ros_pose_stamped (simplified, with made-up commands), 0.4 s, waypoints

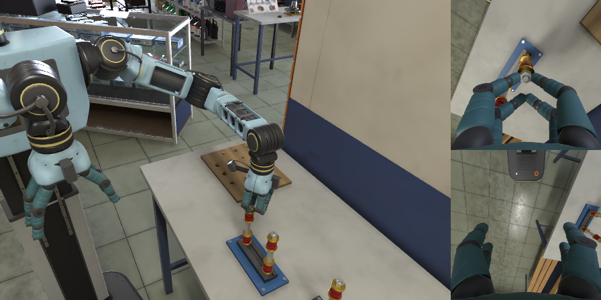R 412 -8 392, 0 0 -100, 0 100 0, 112, tips 19 -66 131, 19 66 131, -19 66 131, -19 -66 131. L 486 408 182, 0 0 -100, -36 93 0, 12, tips 18 14 131, 19 -14 130, -19 -6 128, -19 6 127. Base. Camera 883 -94 802, -60 57 -57, 67 74 3
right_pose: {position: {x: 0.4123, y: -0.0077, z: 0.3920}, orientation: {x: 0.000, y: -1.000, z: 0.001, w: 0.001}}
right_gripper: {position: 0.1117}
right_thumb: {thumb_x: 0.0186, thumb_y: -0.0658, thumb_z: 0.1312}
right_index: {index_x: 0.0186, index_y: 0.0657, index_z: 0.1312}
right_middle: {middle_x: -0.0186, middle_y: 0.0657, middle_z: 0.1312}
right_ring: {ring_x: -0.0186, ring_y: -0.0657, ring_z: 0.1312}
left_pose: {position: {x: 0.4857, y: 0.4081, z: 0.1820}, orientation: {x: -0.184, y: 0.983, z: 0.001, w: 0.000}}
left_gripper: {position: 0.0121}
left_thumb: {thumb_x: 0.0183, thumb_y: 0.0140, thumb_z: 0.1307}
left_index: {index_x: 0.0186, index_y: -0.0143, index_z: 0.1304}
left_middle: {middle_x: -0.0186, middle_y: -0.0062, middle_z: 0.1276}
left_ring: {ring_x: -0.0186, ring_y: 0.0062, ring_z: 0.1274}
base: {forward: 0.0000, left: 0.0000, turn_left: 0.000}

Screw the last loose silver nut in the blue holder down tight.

right_pose: {position: {x: 0.4122, y: -0.0082, z: 0.3921}, orientation: {x: 0.000, y: -1.000, z: 0.001, w: 0.001}}
left_pose: {position: {x: 0.4820, y: 0.3865, z: 0.1818}, orientation: {x: 0.374, y: 0.928, z: 0.001, w: 0.000}}
left_gripper: {position: 0.0000}
left_thumb: {thumb_x: 0.0184, thumb_y: 0.0039, thumb_z: 0.1267}
left_index: {index_x: 0.0186, index_y: 0.0005, index_z: 0.1244}
left_middle: {middle_x: -0.0186, middle_y: 0.0005, middle_z: 0.1245}
left_ring: {ring_x: -0.0186, ring_y: 0.0004, ring_z: 0.1246}
